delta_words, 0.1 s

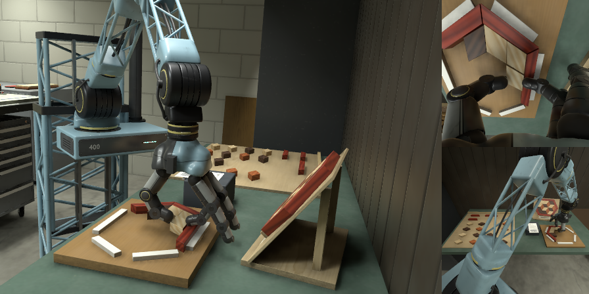R -65 318 722, 0 100 0, 97 0 -23, 26, tips 0 -26 158, 30 108 169, 0 23 160, -30 108 170. Base. Camera 361, 1 21 98, 100 -6 0

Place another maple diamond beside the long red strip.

R right 0 close 15t500502499i500500500m500498499r500500500 B500500500
